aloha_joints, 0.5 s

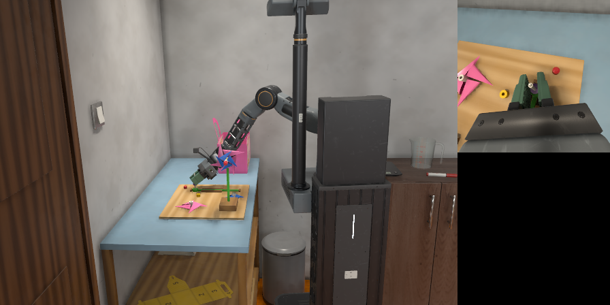R joints -63 55 92 -69 -34 -142, 249 585 66, -18 79 -59, 97 23 1, 16. Torso joints 528. Base. Camera -1595 467 700, 96 -2 -27, -3 -100 -3
[-1.099, 0.966, 1.604, -1.204, -0.589, -2.478, 0.17, 0.528, 0.000, 0.000, 0.000]

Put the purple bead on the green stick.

[-1.099, 1.017, 1.578, -1.171, -0.597, -2.520, 0.34, 0.528, 0.000, 0.000, 0.000]
